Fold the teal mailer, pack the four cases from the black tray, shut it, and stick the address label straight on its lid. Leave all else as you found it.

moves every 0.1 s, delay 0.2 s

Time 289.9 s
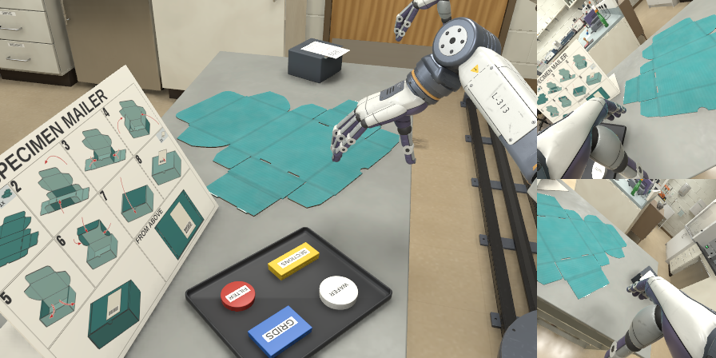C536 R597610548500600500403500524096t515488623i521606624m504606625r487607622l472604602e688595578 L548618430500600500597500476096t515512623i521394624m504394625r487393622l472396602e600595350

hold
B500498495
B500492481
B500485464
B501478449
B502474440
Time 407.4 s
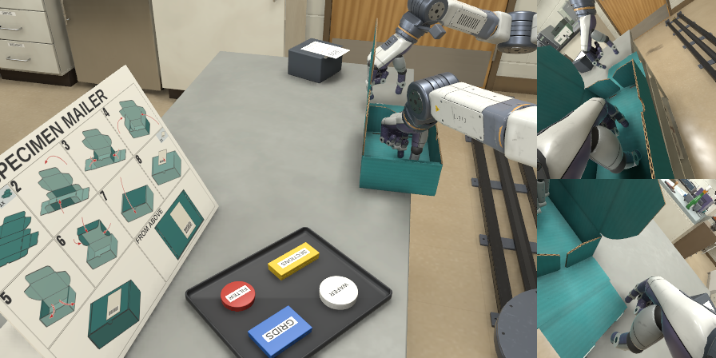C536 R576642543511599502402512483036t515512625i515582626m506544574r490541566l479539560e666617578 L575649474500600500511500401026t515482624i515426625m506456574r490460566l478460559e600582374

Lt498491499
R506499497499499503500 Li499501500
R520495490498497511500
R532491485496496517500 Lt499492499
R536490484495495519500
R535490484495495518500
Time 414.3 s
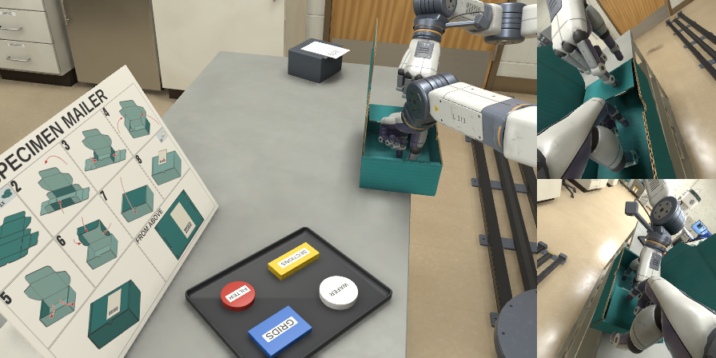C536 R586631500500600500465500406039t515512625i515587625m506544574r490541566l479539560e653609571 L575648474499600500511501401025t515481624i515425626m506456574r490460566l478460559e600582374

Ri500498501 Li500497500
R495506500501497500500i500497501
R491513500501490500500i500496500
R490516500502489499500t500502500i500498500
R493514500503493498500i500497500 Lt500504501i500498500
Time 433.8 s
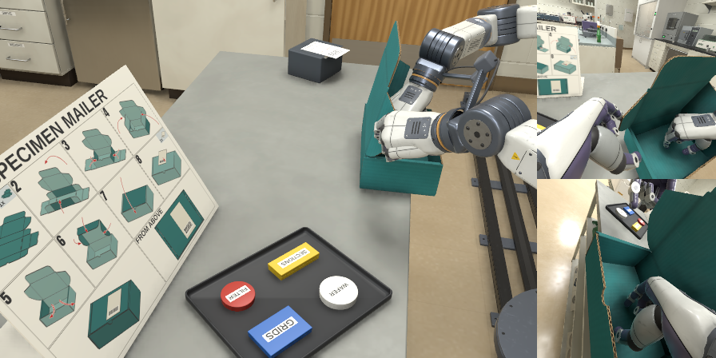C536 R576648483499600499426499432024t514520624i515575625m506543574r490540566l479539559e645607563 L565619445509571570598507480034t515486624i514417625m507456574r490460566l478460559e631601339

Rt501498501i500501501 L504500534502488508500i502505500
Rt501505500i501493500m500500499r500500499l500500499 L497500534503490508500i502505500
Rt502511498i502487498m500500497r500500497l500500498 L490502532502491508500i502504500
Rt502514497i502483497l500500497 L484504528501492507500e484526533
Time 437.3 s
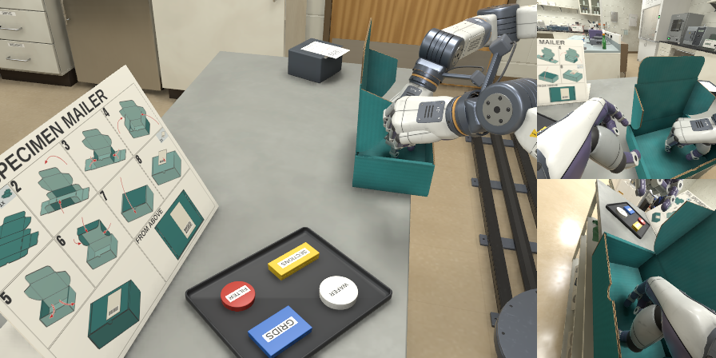C536 R576648483500600500426500432026t516517625i515573625m507543574r490540566l479539559e645607563 L562608441506579561596512476024t515481624i515426625m506456573r490459565l479460558e629595339

Rt499498500 L480455523483503511500t500495499i500505499m500500499r500500499l500500499
Rt499499500 L481457532483504511500t499503501i499497501m500500502r500500501l500500501
Ri500505500 L482458537484503511500t499502501i499498501m500500501r500500501
L483462539484503511500t500499500i500500501
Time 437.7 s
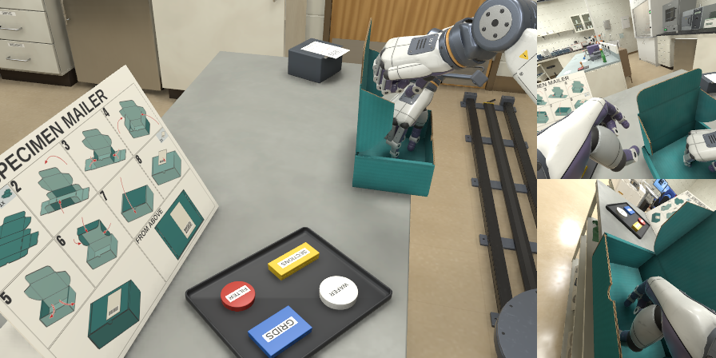C536 R576648483499600500426499432026t515517625i515573626m507543574r490540566l479539559e645607563 L555589447495591542593519468019t516477624i516429625m506457573r490459565l479461559e613591354

Rt499500500 L485466541484503511500t501492499i501507499m500500498r500500499l500500499
Ri500504500 L489481543484503511500t500496499i500504499m500499500r499500500l501500500
L494500545485503510500t500491498i500509498m500500498r500500498l501500498e484481543
Rt499500500 L497519535490502507500t500499500i500502500m500500501r500500501l500500501
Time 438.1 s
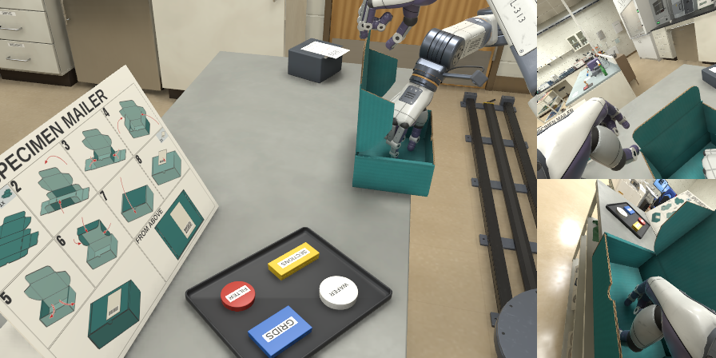C536 R576648483500600500426500432026t515518624i515575625m507543574r490540566l479539559e645607563 L549576463483596521588525459014t516474624i516432625m506457573r490460565l479461559e600580375

Rt499501501 L497533518t500491498i501510498m500500499r500500499l500500499
L498532504499500501500t500501501i500500501m500500502r500500501l500500501
L498518499t501491498i501509498m500500499r500500498l500500499
Lt500501501i500499501m500500501r500500501l500500501
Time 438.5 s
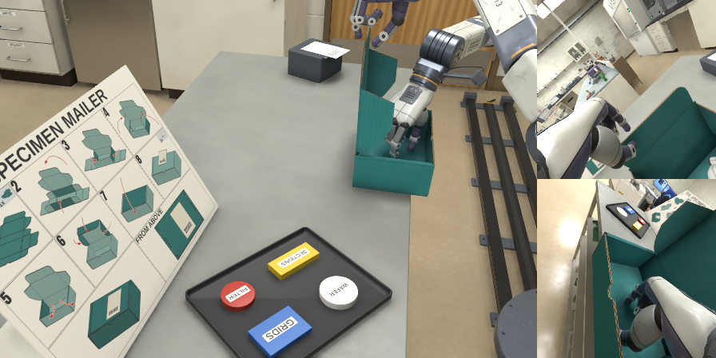C536 R576648483500600500426500432027t515518625i515577625m507543574r490540566l479539559e645607563 L548586471477597512585526455005t516468623i516439624m506456573r490460565l479461559e597582381

Ri499500501 Lt499504501i499497501m500500501
Rt499502500i499499501 Lt499502502i499498502
Lt499499501i499501501
Ri500498500 Li500504500
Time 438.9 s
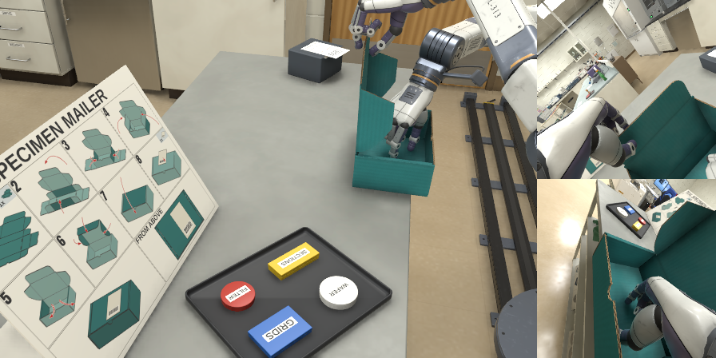C536 R576648483500600500426500432028t515518625i515577626m507543574r490540566l479539559e645607563 L548587471477597512585526455008t515470624i516437625m507457574r490460566l478461559e598582381

L498501501t500495500i501505500
Rt500503499i501498499 Li500505500
Ri501497499 Lt500496500i500505500
Rt500504499 Lt500496500i501505500
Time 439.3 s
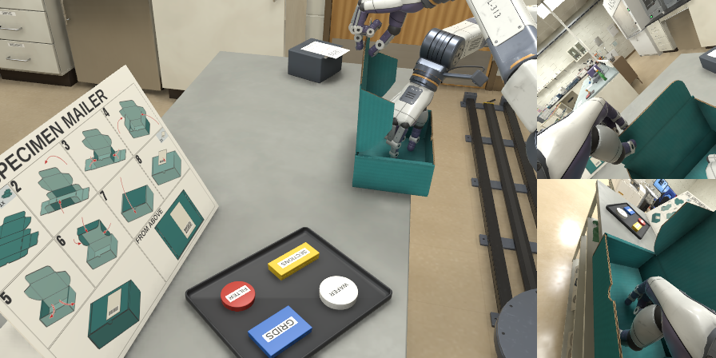C536 R576648483500600500426499432028t515517625i515577626m507543574r490540566l479539559e645607563 L548587471477597512585526455000t515465624i516442626m507457574r490460566l478461560e597582381

Ri500496500 Lt500496500i501505500
Ri500495500 Lt500496500i501505500
Rt499505500 Lt500493497i501509496m500500499
Ri501494500 Lt502480492i504521490m500500497r500500497l501500498
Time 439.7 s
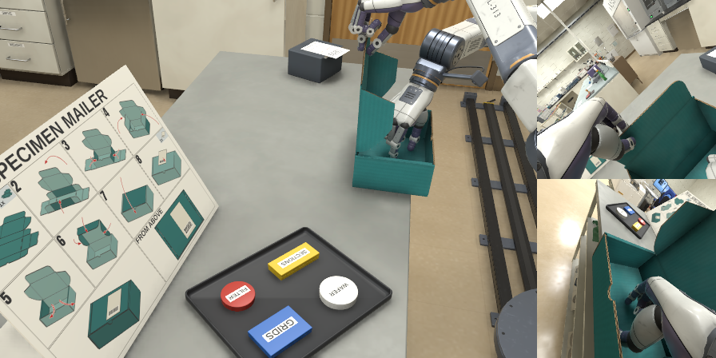C536 R576648483499600499426499432028t515517624i515577625m507543574r490540566l479539559e645607563 L548587471477597512585526455000t515462625i516445626m506457574r490460566l478461560e597582381

Rt500506500 Lt504469484i506530483
Ri501494499 Lt504468484i506530483m500500497r500500497l501500497
R500510502t500507500 Lm500500497r500500497
Ri500494499 Li506530482m500500497l501500498
